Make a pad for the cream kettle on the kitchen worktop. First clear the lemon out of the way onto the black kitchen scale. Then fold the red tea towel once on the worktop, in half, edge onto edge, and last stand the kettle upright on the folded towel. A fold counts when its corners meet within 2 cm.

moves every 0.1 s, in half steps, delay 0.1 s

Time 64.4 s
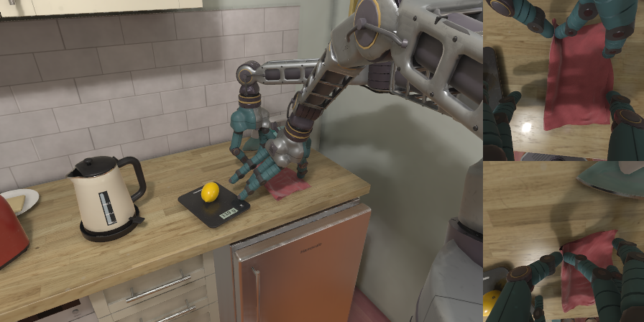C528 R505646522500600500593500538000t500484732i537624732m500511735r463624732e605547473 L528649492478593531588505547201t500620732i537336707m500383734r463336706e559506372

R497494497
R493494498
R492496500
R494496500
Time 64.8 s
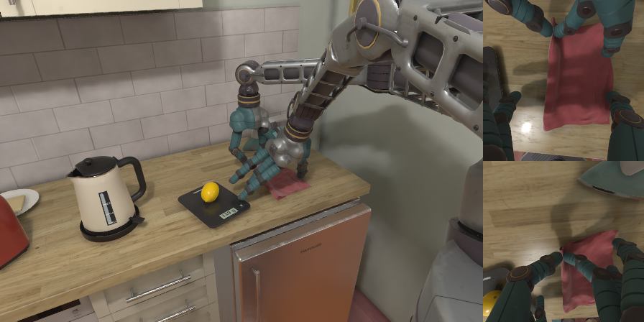C528 R504646523500600500593500538000t500484732i537624732m500511735r463624732e604546473 L528649492478593531588505548201t500620732i537336707m500383734r463336706e559506372

R497496497
Lt500499500
hold
hold
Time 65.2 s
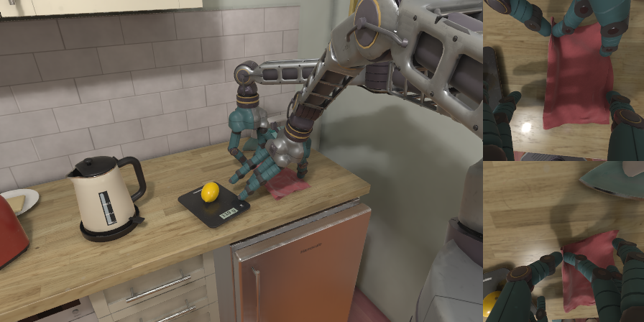C528 R503646523500600500593500538000t500484732i537624732m500511735r463624732e602547473 L528649492478593531588505548201t500619732i537336707m500383734r463336706e559506372

R499494499
R494494497
R493496496
R494496494
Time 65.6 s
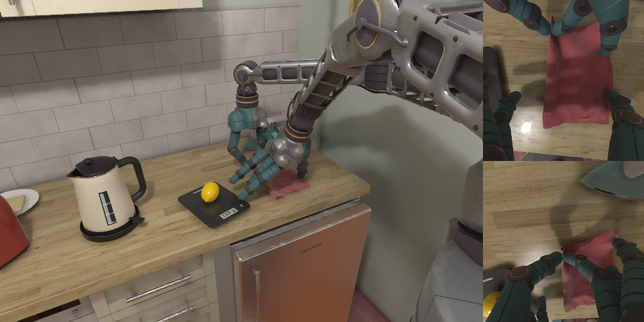C528 R502646523500600500593500538000t500484732i537624732m500511735r463624732e602547473 L528649492478593531588505548201t500620732i537336707m500383734r463336706e559506372

hold
hold
hold
hold
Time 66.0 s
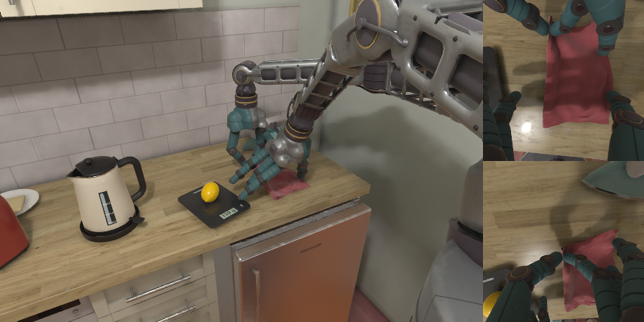C528 R501646522500600500593500538000t500484732i537624732m500511735r463624732e601547472 L528649492478593531588505548201t500620732i537336707m500383734r463336706e559506372

hold
R500500497
R500504497
R501508499
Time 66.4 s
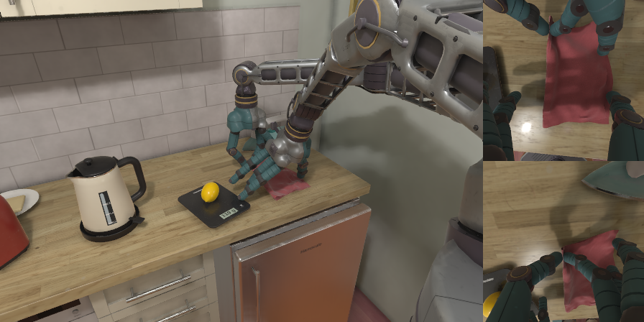C528 R501646522500600500593500538000t500484732i537624732m500511735r463624732e601547472 L528649492478593531588505548201t500620732i537336707m500383734r463336706e559506372

R503506497
R503502497 Lt500498501
hold
hold
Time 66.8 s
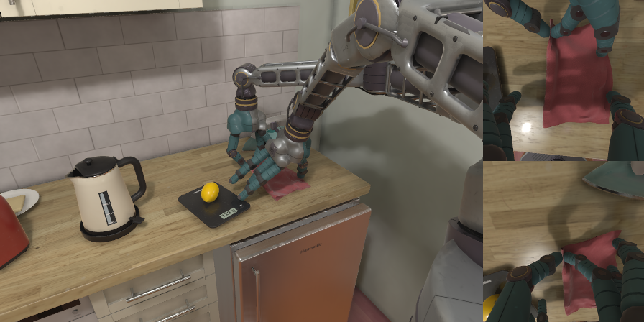C528 R501648522500600500593500538000t500484732i537624732m500511735r463624732e601548472 L528649492478593531588505548201t500620732i537336707m500383734r463336706e559506372

hold
hold
hold
Lt500499501
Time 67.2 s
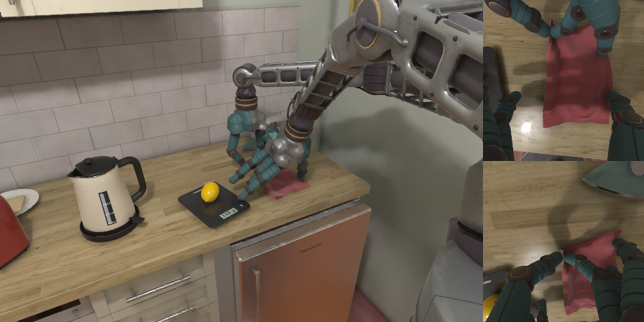C528 R501648523500600500593500538000t500484732i537624732m500511735r463624732e601548472 L528649492478593531588505548201t500619732i537336707m500383734r463336706e559506372

hold
hold
Rt500521490i500504498m500469483r500504498
Rt500507495i500519490m500488492r500520490 Lt500499500
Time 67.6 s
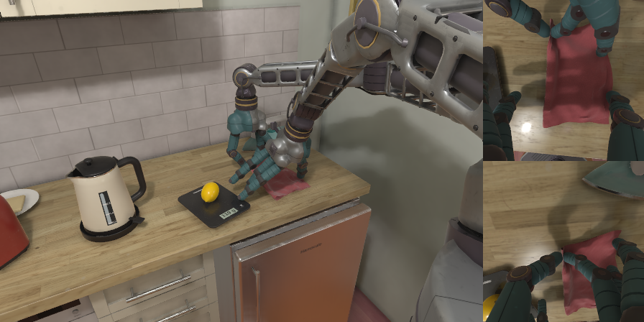C528 R501648522500600500593500538000t500484732i537624732m500511735r463624732e601548472 L528649492478593531588505548201t500619732i537336707m500383734r463336706e559506372

Rt500491499i500529483m500509498r500528484
Rt500486500i500526484m500517500
Rt500484502i500520486m500519502r500520485
Rt500491501i500513489m500511501r500515488
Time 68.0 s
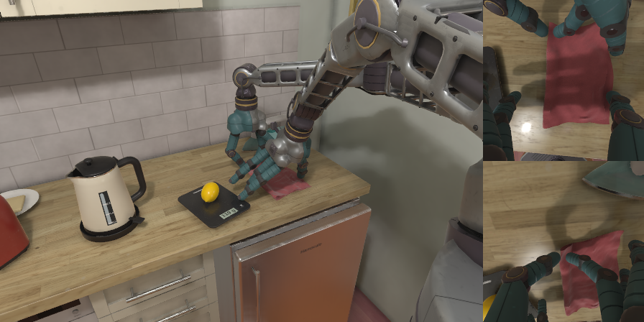C528 R501648523500600500593500538019t500475731i537654715m500522734r463651717e601548472 L528649492478593531588505548201t500619732i537336707m500383734r463336706e559506372

Rm500503500
Ri500503497
Ri500504497
Ri500504496
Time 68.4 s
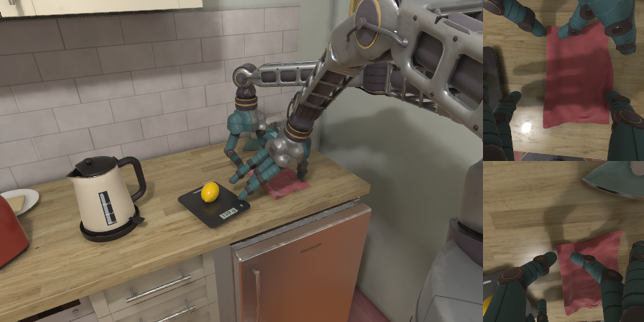C528 R501648523500600500593500538031t500469732i537659711m500528734r463664707e601548472 L528649492478593531588505548201t500619732i537336707m500383734r463336706e559506372

Ri500504496
Lt500499500
hold
R503494497
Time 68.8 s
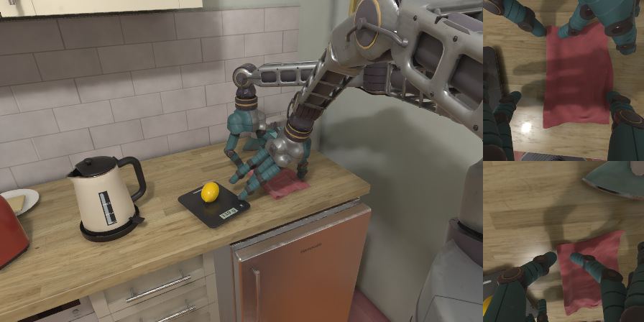C528 R501648523500600500593500538031t500469732i537663707m500528734r463664707e601548472 L528649492478593531588505548201t500619732i537336707m500383734r463336706e559506372

R503486497 L500490497
R503476497 L500478497
R500456497e494492500 L501456499
R502440496e494488500 L503438497t500500501
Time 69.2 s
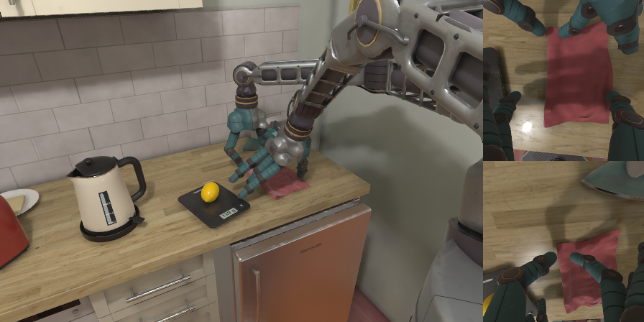C528 R502646523500600500593500538031t500469732i537664707m500528734r463664707e602547472 L528647492478593530588506548201t500619732i537336707m500383734r463336706e559505372

R502430496e490478501 L503430497t500501500
R500432497 L502432496
R500450497 L502452496
R500466497 L500466500
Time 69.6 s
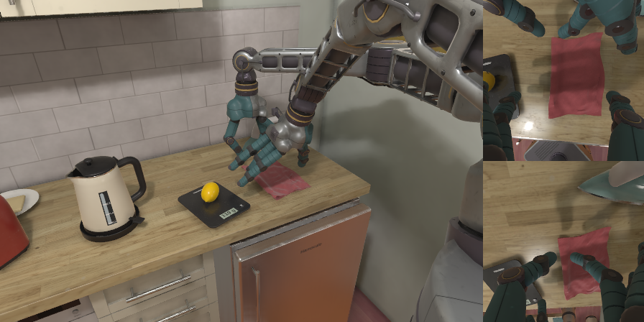C528 R502633522500600501593500538031t500469732i537664707m500528734r463664707e602541473 L528635492477592530588506547201t500620732i537336707m500383734r463336706e560497369

R503482497
hold
L502496496
hold
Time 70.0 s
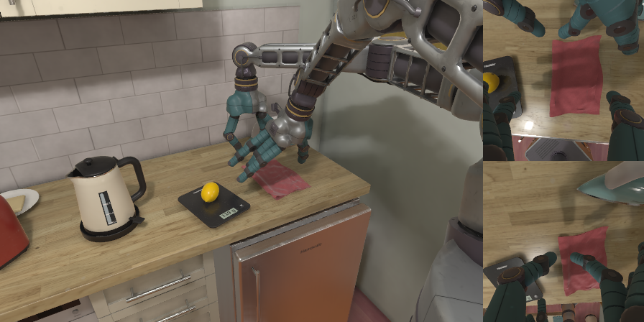C528 R502631523500600500593500538031t500469732i537664707m500528734r463664707e602539473 L528632492477593530588506548201t500620732i537336707m500383734r463336706e560496369

hold
hold
R500496497
Rt500488505i500494505m500512504r500494505
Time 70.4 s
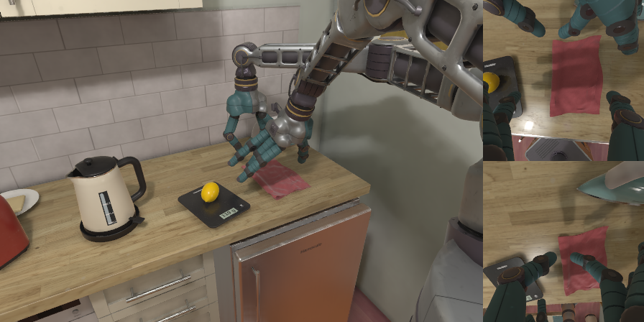C528 R502631522500600500593500538031t500469732i537664707m500528734r463664707e602539473 L528632492477593530588506547201t500620732i537336707m500383734r463336706e560495369

Rt500462509i500479515m500541508r500479515
Rt500430504i500464523m500553506r500471520
Rt500429497i500463521m500567497r500467520
Rt500450493i500474513m500542495r500472514
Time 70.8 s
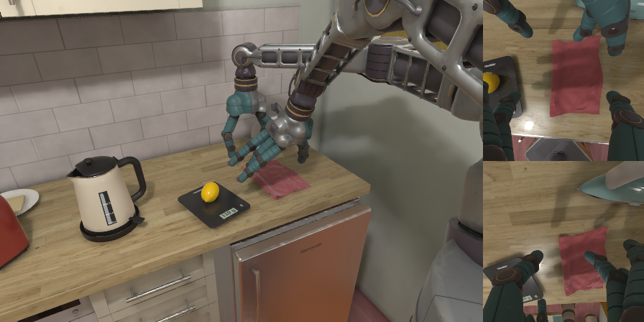C528 R501631522500600500593500538126t500421741i537636726m500574742r463640724e602539473 L528632492477593530588506547201t500620732i537336707m500383734r463336706e560495369

Rt500474494m500531493
Rt500487496i500495502
Rt500491496m500509497
Rt500494497r500499500
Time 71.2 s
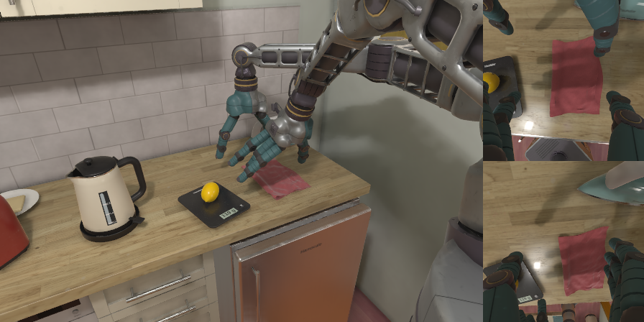C528 R502631522500600500593500538202t500384734i537618734m500615735r463618735e602539473 L528632492477593530588506547201t500620732i537336707m500383734r463336706e560495369

R500494497499500501500t500501499i500496500m500498500r500497500 L502496496
R493492493496504501500t500509500i500491500m500492500r500491500 L500496486
R482490487493508501500t500512500i500488500m500488500r500489500 L495494472499498499500
R461484474489516503500t500510500i500489500m500489500r500489500 L486492447496500496500
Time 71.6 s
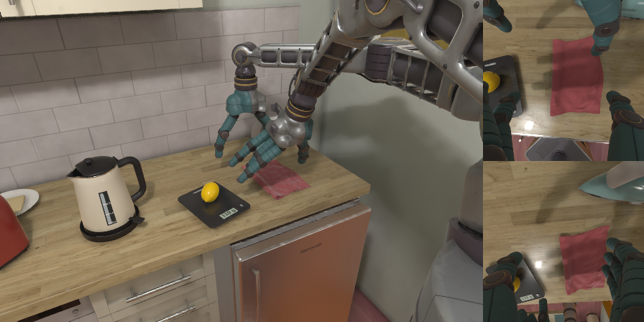C528 R500630522499600498593501536195t500387732i537610735m500610735r463610735e602539473 L527632491477593530588506548201t500620732i537336707m500383734r463336706e560495368

R442478464482526504500t500508500i500489500m500489500r500489500 L477490423493500496500
R422472453476534506500t500506500i500489500m500489500r500489500 L472490400492500494500e453456468
R412470448473538506500t500506499i500489499m500489499r500490499 L470490387489500491500
R408468444472540508500t500507499i500489499m500489499r500490499 L468490382486500491500
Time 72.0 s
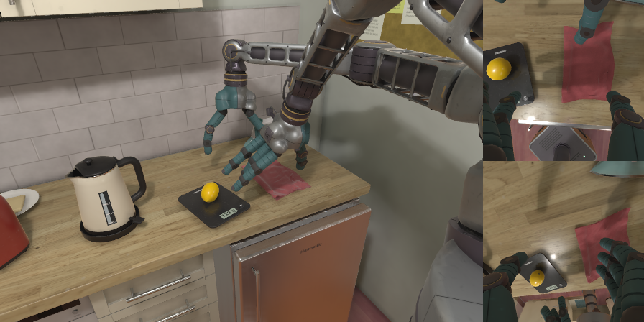C528 R487626514495599484598508516170t500397733i537595735m500595735r463595735e591541471 L523631475480594527588505547201t500620732i537336707m500383734r463336706e555484362

R405468444470540509500t500508500i500488500m500489500r500489500 L469490383486500491500
R409470445470540509500t500509500i500487500m500487500r500488500 L471490385486500491500
R408470447470540509500t500509500i500487500m500487500r500487500 L469490383486500491500
R408470444471540511500t500510500i500488500m500488500r500488500 L468490382486500491500
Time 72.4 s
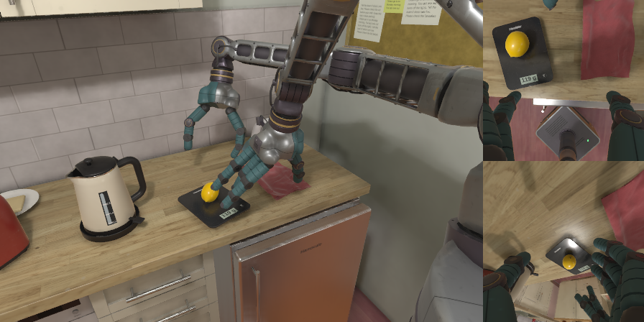C528 R468621503483592466598512485145t500406732i537579734m500580734r463581734e575543468 L516630452485597521589504546201t500620732i537336707m500383734r463336706e545472352

R408470444473540509500t500510500i500487500m500487500r500488500 L468490382485500490500e438478452
R411470444471540511500t500511500i500487500m500488500r500488500 L468492382483498491500e435482452
R408470441471540511500t500511500i500488500m500488500r500488500e476538489 L466490383485498493500
R409470445470542512500t500512500i500488500m500488500r500488500 L466492383486500491500
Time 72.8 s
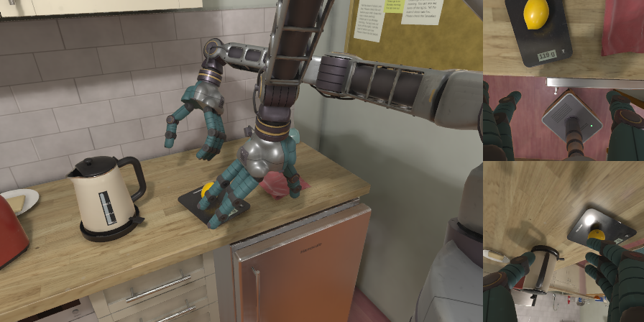C528 R448615492468583455589510455118t500418732i537564734m500564734r463566734e567547465 L510628428490599514589502546201t500620732i537336707m500383734r463336706e535464340

R411470444470540512500t500512500i500488500m500488500r500488500 L469492383486500491500
R422472450474536511500t500511500i500488500m500488500r500488500 L468490382486500491500
R433476456479532509500t500511500i500488500m500488500r500488500 L468490385486500491500
R456480468483524508500t500512500i500489500m500489500r500488500 L469492394486500491500
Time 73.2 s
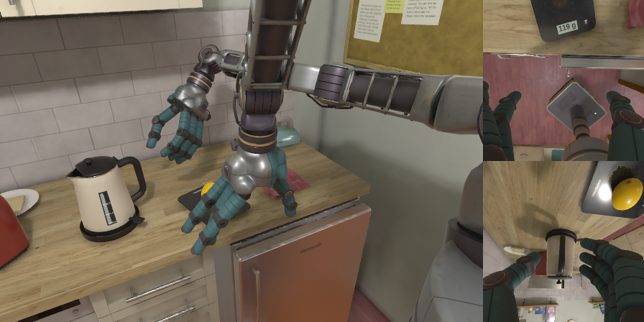C528 R429610481451572451573502432090t500431732i537549734m500550734r463551735e566554464 L503627405495600507589501546201t500620732i537336707m500383734r463336706e526457327

R474486478490514507500t500512500i500495500m500495500r500495500 L476494410487500493500
R490492493496506507500t500512500i500497500m500496500r500495500 L483494436
R500496497498502504500t500512500r500497500 L491494459493498496500
Rt500512500 L496496479
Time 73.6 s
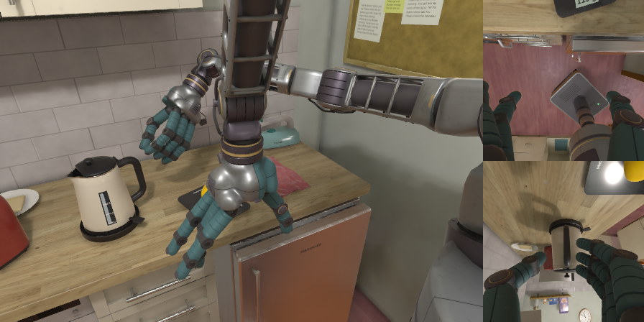C528 R424608478445567451566499425068t500445732i537541734m500541734r463542734e568557464 L498626389499600502589500545201t500620732i537336707m500383734r463336706e520454317

Rt500502499i500499500m500499500
Rt500508498i500495499m500495499r500495499
R502494496t500505500i500499500m500500501r500499500
Rt500505499i500499500m500499500r500498500
